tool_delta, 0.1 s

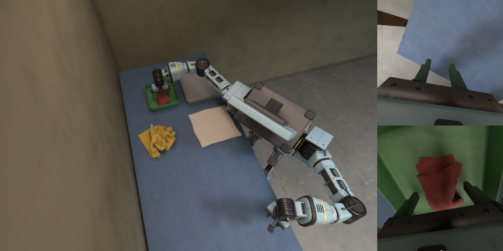R -252 1348 1170, 0 100 -1, 96 1 27, 110. L 363 1221 256, 1 100 0, -59 0 81, 44. Base. Camera 2179, -3 83 55, 100 4 0

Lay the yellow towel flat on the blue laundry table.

R500500483500500499500 B500500500
